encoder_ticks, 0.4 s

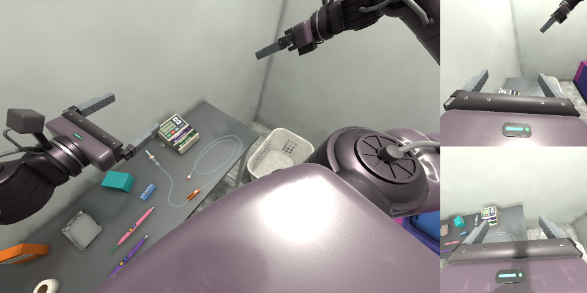R joints 92 120 -65 119 -61 23 -83, 414 -470 396, 74 23 -63, 18 -97 -14, 110. L joints 37 45 -33 137 -42 -15 -117, 424 -46 386, 42 -89 -19, -89 -36 -26, 110. Torso joints 770. Base. Camera 108 -42 647, 43 -33 -84, -61 -79 0
3092,3409,1306,3403,1352,2310,1100,110,2472,2557,1674,3605,1565,1872,716,110,770,0,0,2048

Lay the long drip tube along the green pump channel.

3092,3408,1306,3402,1353,2310,1100,110,2473,2556,1673,3604,1565,1872,716,110,770,-18,-96,2096
